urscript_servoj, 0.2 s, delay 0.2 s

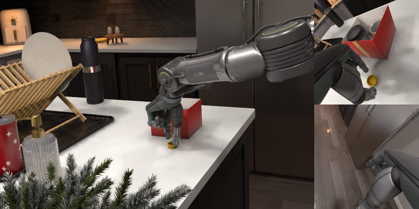R joints 31 50 98 46 -89 14, 687 -494 183, 0 0 -100, 100 0 0, 114, tips 18 -13 147, 25 124 148, 5 125 149, -15 125 145, -33 123 122. L joints -10 75 75 94 -42 -26, 466 790 32, 0 0 -100, -100 0 0, 27, tips 18 -24 148, 18 -87 149, 7 -52 88, -12 -47 79, -25 -46 71. Torso joints 832. Camera -638 1196 479, 91 -30 -28, -33 -94 -7
servoj([0.5451, 0.8686, 1.7062, 0.8014, -1.5448, 0.2525]) # right
rq_move(0) # right
set_thumb([0.018, -0.013, 0.147]) # right
set_index([0.025, 0.124, 0.148]) # right
set_middle([0.005, 0.125, 0.149]) # right
set_ring([-0.015, 0.125, 0.145]) # right
set_little([-0.033, 0.123, 0.122]) # right
servoj([-0.1789, 1.3166, 1.3130, 1.6489, -0.7363, -0.4532]) # left
rq_move(194) # left
set_thumb([0.018, -0.024, 0.148]) # left
set_index([0.018, -0.087, 0.149]) # left
set_middle([0.007, -0.052, 0.088]) # left
set_ring([-0.012, -0.047, 0.079]) # left
set_little([-0.025, -0.046, 0.071]) # left
set_torso([0.832])

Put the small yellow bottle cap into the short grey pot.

servoj([-0.1731, 1.2886, 1.3055, 1.6126, -0.7270, -0.4473]) # left
rq_move(207) # left
set_thumb([0.018, -0.029, 0.147]) # left
set_index([0.018, -0.080, 0.148]) # left
set_middle([0.007, -0.051, 0.087]) # left
set_ring([-0.012, -0.048, 0.077]) # left
set_little([-0.024, -0.046, 0.070]) # left
